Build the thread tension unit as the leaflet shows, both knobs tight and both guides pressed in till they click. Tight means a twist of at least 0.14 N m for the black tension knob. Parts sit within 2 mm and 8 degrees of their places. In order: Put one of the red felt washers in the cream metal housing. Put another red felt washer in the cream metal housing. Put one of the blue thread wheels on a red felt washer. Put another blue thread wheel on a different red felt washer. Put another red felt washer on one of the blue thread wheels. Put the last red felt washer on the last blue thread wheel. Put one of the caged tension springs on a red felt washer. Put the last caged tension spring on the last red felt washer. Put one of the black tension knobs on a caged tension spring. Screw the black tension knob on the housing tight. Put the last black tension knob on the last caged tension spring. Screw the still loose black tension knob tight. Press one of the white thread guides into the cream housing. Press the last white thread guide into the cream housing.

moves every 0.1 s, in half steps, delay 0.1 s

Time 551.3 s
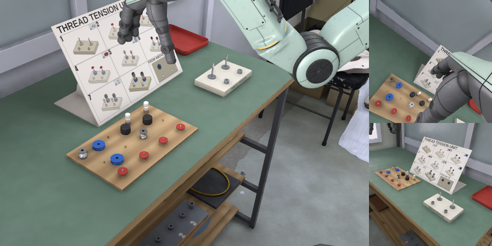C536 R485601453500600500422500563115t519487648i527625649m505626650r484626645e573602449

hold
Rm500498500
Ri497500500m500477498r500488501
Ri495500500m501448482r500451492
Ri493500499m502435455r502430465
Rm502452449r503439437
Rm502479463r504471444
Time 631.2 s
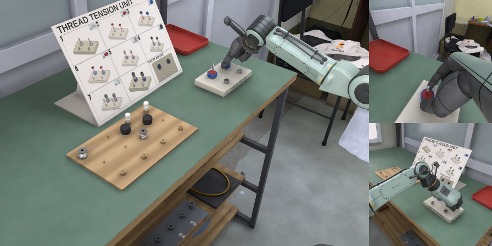C536 R547668573455586523546500589019t520529649i520581650m508553587r487549577e629632478

Ri500501500m500500502r500500502
Rt500502500
R500496500i500498500
R500478500
R498458498
R489442484500496500500
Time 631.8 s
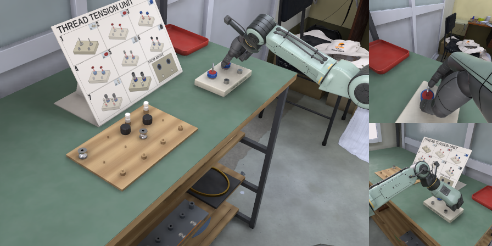C536 R547666573455586523546500589019t520530649i520583650m508553589r487549580e629632478

R478434466500490498500
R464446441500486498500
R451464422498482500500
R444480415498478500500
R443490412500478500500
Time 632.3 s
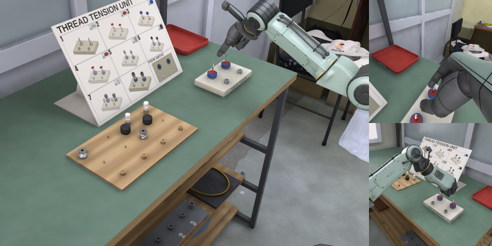C536 R539651560453587518536500593019t520530649i520583650m508553589r487549580e627632476

R443494410500476500500
R441496410498474500500
R441498410498472500500
R441498410500472500500
R443500410500472500500
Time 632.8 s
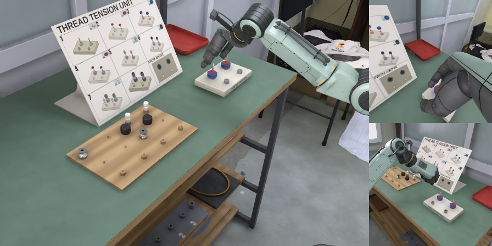C536 R523650535451587507514499599019t520530649i520583650m508553589r487549580e626632471

R443504412498472500500
R443512412498474502500
R443518412498474502500
R444524415498474500500
R444528415500476500500
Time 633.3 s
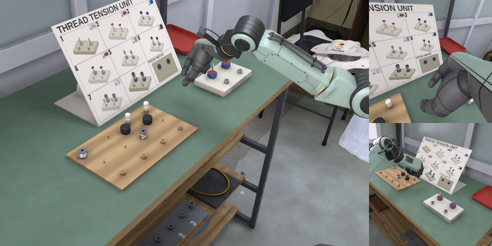C536 R508652510451587495489499599019t520530649i520583650m508553589r487549580e623632467

R444532415500478502500
R446534417498480502500
R449538424498482500500
R454538431500486500500
R465536445500490502500
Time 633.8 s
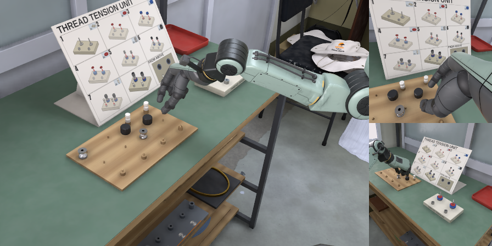C536 R493661486454587485470500595019t520530649i520583650m508553589r487549580e616630463

R478532464498494502500
R489518482
R497506495500498500500
hold
R502500502
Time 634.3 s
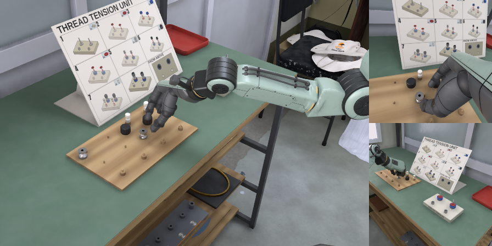C536 R487667477454587483464500593019t520530649i520583650m508553589r487549580e613629461

hold
hold
R485516495
R472530489
R475534489
